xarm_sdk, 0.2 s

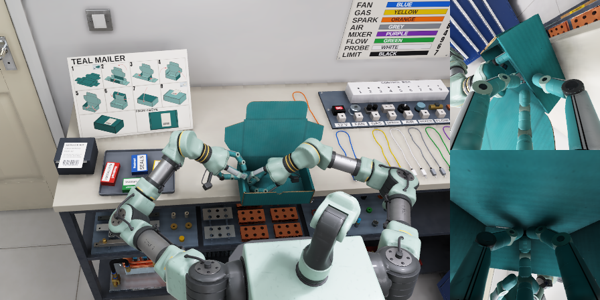R 509 27 844, 10 69 -72, -89 38 24, 5, tips 0 -12 147, 9 6 146, -7 4 145. L 509 69 905, -1 -78 -62, 1 62 -78, 20, tips 0 21 146, 14 -8 145, -14 -8 145. Base. Camera -382 265 1977, 68 -10 -73, -10 -99 4
right.set_servo_cartesian([508.8, 27.4, 844.1, 161.1, 40.9, -125.8])
right.set_gripper_position(29)
right.move_thumb(0.0, -11.8, 146.5)
right.move_index(9.4, 5.7, 146.5)
right.move_middle(-7.4, 4.3, 145.0)
left.set_servo_cartesian([508.9, 69.0, 905.2, -128.3, 0.0, 179.0])
left.set_gripper_position(118)
left.move_thumb(0.0, 21.3, 146.5)
left.move_index(14.1, -8.3, 145.0)
left.move_middle(-13.7, -8.4, 145.0)
base.move(0.0, 0.0, 0.0)

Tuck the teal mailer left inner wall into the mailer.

right.set_servo_cartesian([509.6, 42.7, 846.7, 161.2, 40.9, -125.7])
right.set_gripper_position(52)
right.move_thumb(0.0, -12.4, 146.4)
right.move_index(10.6, 6.3, 147.2)
right.move_middle(-10.8, 6.1, 146.7)
left.set_servo_cartesian([509.2, 72.5, 908.7, -118.0, 0.0, 179.0])
left.set_gripper_position(170)
left.move_thumb(0.0, 22.8, 147.0)
left.move_index(19.0, -10.7, 146.4)
left.move_middle(-19.5, -10.7, 146.4)
